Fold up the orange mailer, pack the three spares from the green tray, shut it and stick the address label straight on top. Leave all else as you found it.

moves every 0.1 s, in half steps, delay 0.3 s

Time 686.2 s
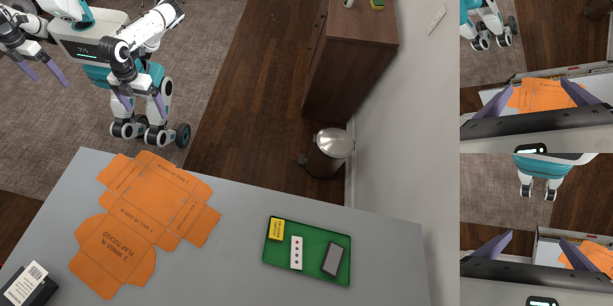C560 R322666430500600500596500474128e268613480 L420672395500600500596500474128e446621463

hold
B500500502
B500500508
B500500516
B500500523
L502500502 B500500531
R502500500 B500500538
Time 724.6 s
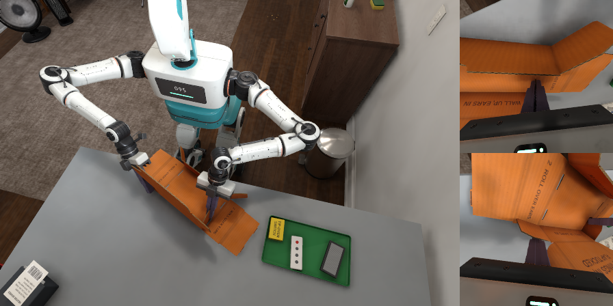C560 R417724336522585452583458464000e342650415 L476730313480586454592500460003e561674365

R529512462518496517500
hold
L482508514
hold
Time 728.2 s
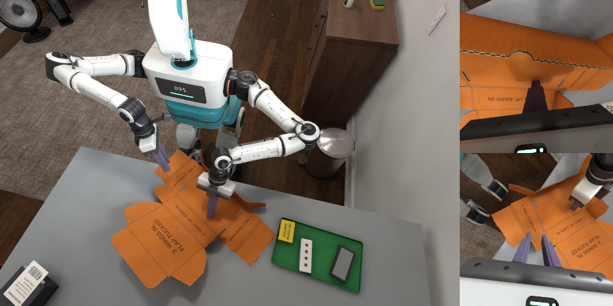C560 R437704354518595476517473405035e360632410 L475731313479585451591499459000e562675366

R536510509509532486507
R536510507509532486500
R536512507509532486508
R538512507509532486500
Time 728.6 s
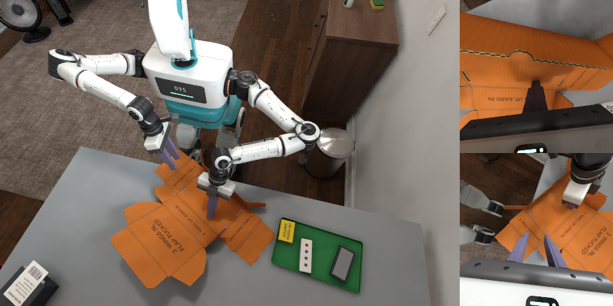C560 R445705357522595477490479403049e365629409 L475731313479585451591499459000e562675366

R538512507508532486503
R538512507508532486500
R536512505509534486500
R536512505509534486500
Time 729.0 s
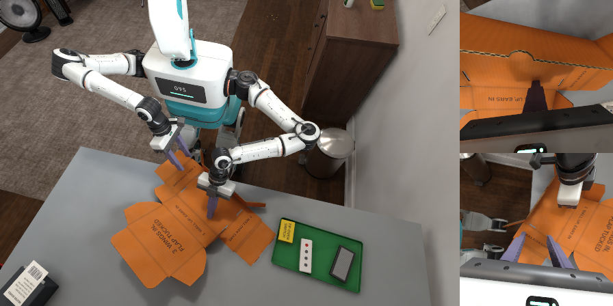C560 R453707359526594478465488407060e369628408 L475731313479585451591499459000e562675366

R534510506508530486500
R521506502504518491500
hold
hold
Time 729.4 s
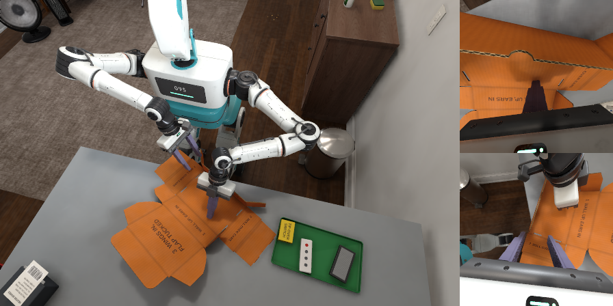C560 R461710361530592476442498419060e375626407 L475731313479585451591499459000e562675366

hold
hold
R515522495497504496500e520494498
R530544488495508493500
R536550487492508489500
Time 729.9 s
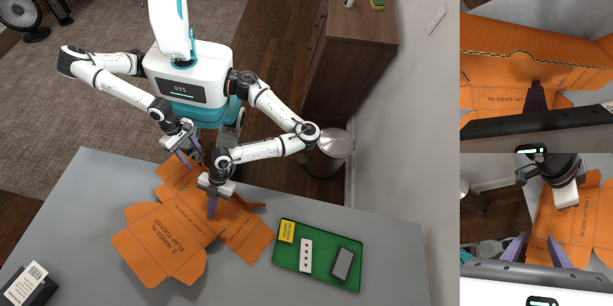C560 R462710361531592476438501422060e376625407 L475731313479585451591499459000e562675366

R536550487490508490500
R534550487492506491500
R530546488495504495500
R519528492
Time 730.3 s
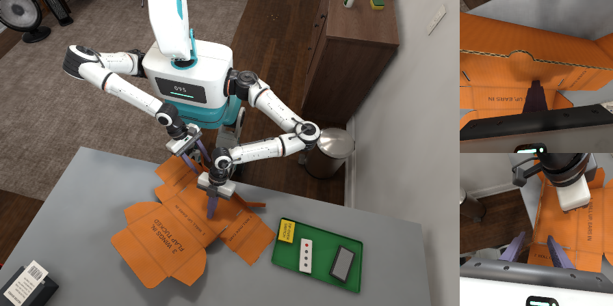C560 R468718359535589470434501425060e382624406 L475731313479585451591499459000e562675366

hold
hold
R498502498500500500460
R500502498500500500460
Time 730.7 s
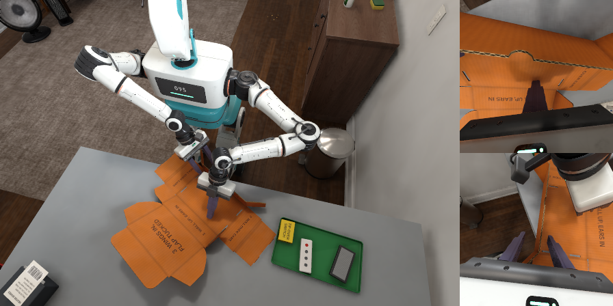C560 R474726358537587466432500427060e393624404 L475731313479585451591499459000e562675366

R500502498502500500460
hold
R500500498500500500460
R500500498500500500476
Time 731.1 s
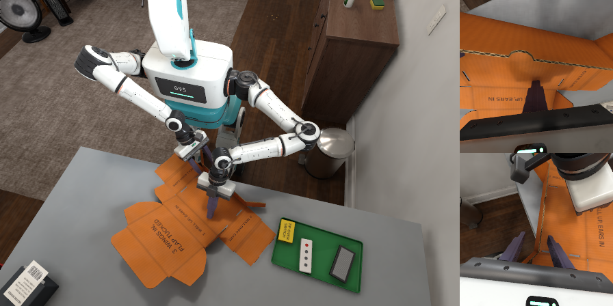C560 R474726358537587466432500427057e393624404 L475731313479585451591499459000e562675366

hold
hold
R502502500
hold
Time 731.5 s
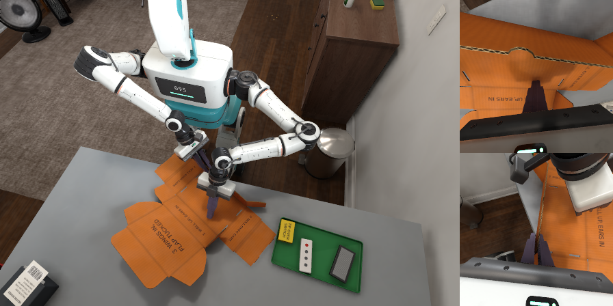C560 R474726358537587466431501427004e392624404 L475731313479585451591499459000e562675366

L502510500
L506474501
L512430500
L510400498506498499500
R496502501 L501402496511494496523
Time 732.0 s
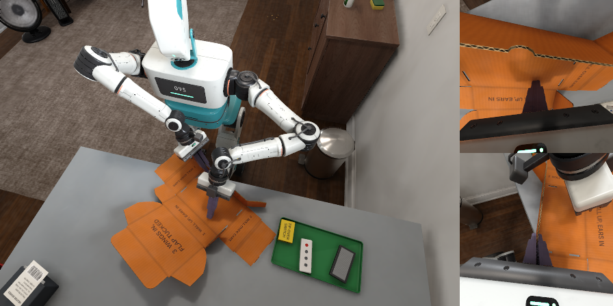C560 R474726358537587466431501427003e392624404 L475731313479585451591499459000e562675366

R471502499500494500500 L470424483513494495500e442454464
R441502499500488500500 L439448469513494495540
R426502498500486500500 L419470461513494495540
R426502498500486500500 L412486458513494495540
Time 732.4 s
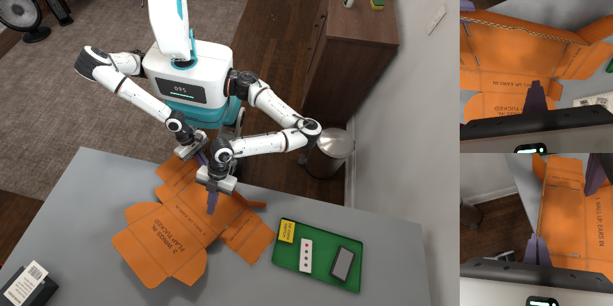C560 R474726358537587466432501427003e392624404 L477713312481587455592500461000e560669365

R428502498500488500500 L410492458511492496526
R428502498500488500500 L417494459511492496500
R428502498500486500500 L448496475
R430502497500486500500 L484500491
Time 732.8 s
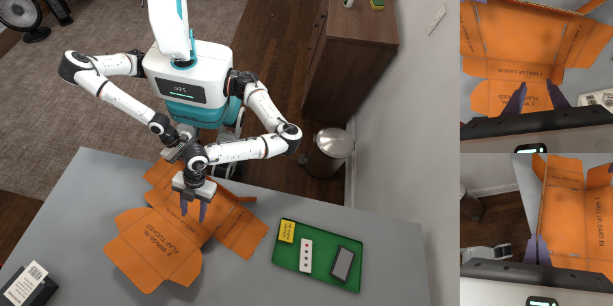C560 R460726358540587470440501420003e374629405 L461705305486592465594501465064e538661354

R430502497500488500500 L501500496
R430502495500488500500
R427502494500486500500e444534535
R427502494498486500500
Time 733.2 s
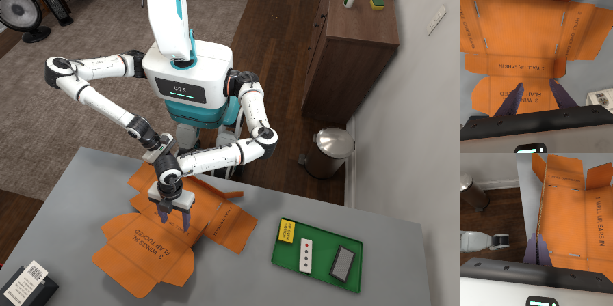C560 R444726357543587475449501414003e356637409 L449704299489595469595500468070e522659351

R427502494498488500500
R427502494500488500500
R429502491500486500500
R433502493500488500500
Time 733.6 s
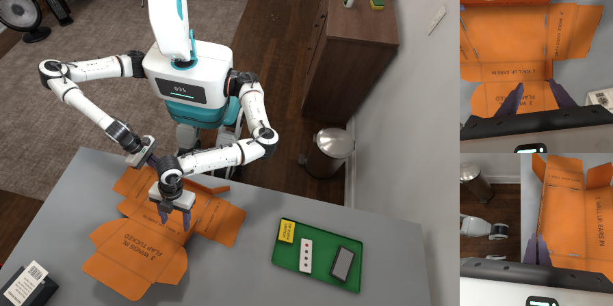C560 R429726357546587480458501409003e343645417 L449704299489594469595501468070e523660351

R458502494500494500500
R485502497
hold
hold
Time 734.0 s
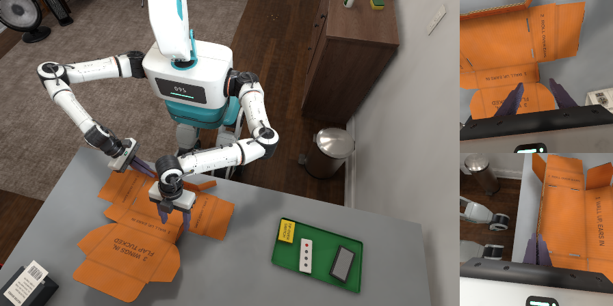C560 R414726356548586485468501405003e335653423 L449704299489594469595501468070e523660351

hold
hold
L500498500
L498498500
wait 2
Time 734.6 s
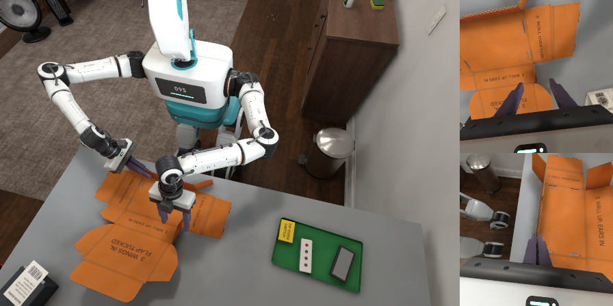C560 R412726355548587485469501405003e335653424 L449704299489594469595501468070e523660351

hold
L493526497500500500497e498504498
L487550494
L482560491500498500500
L484554489500498500497
